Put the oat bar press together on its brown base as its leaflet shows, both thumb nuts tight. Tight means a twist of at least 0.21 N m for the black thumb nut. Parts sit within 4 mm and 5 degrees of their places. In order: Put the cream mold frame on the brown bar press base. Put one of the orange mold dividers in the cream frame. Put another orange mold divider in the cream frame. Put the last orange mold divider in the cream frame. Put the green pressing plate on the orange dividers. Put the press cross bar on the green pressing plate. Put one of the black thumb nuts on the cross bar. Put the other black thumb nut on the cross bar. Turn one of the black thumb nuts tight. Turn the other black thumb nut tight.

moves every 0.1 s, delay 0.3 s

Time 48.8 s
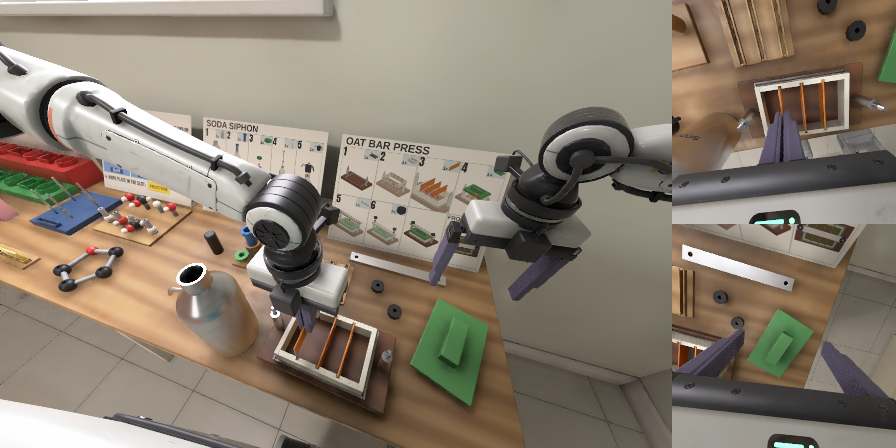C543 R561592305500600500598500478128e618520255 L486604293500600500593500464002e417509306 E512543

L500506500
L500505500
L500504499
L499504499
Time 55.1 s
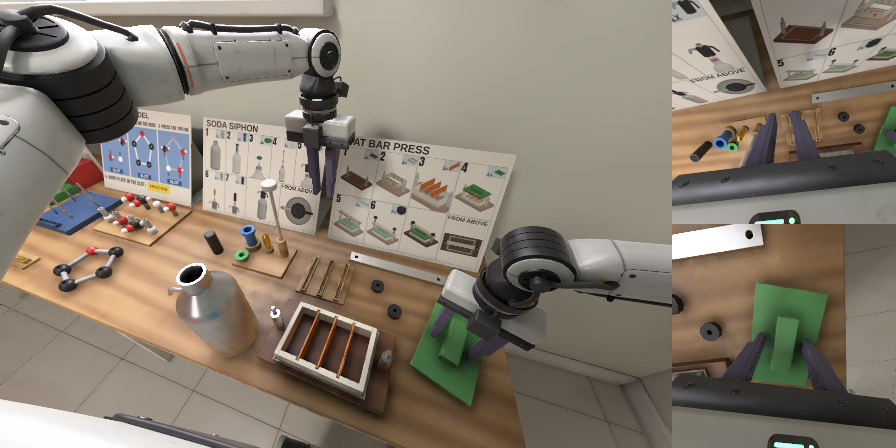C543 R557620291500600500581500441062e620531255 L492579361500600500593500464024e436512310 E512543

hold
R500500500500500500500
hold
hold
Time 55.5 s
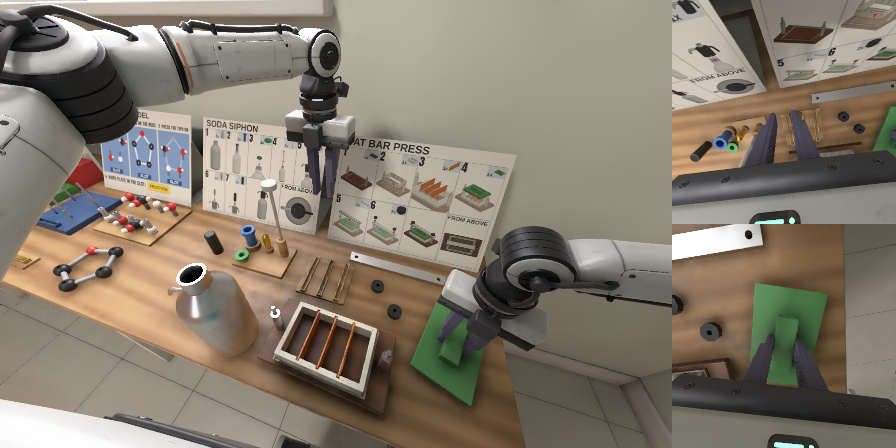C543 R557620291500600500581500441032e620531255 L492579361500600500593500464024e436512310 E512543

R500496500
R500490500
R498480501500503500500
R496471500500506500500
R492463500500511500500e496479500
R488458500500517500500
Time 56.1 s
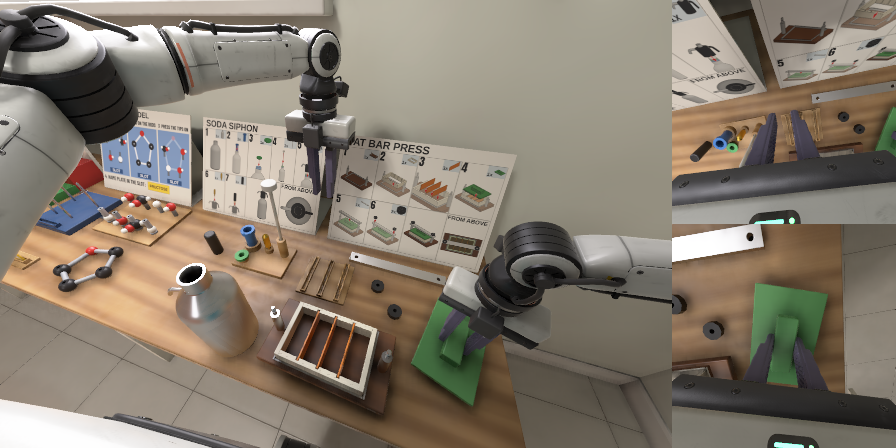C543 R557617290500600500580500440032e620530255 L492579361500600500593500464024e436512310 E512543

R483457500500520500500
R479461499500522500500
R471472499500523500500
R463482500500523500500e472481523
